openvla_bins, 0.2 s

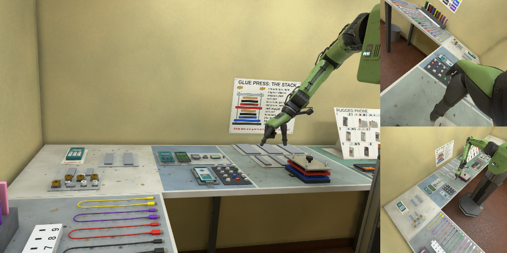R 365 74 1249, -9 97 23, -95 -1 -32, 72, tips 15 -12 123, 15 106 124, 6 44 75, -10 40 66. Base. Camera 478, 7 -97 -23

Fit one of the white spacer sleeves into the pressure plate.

127 128 128 128 128 127 191 128 128 128 128 128 128 128 128 128 128 128 128 175 129 133
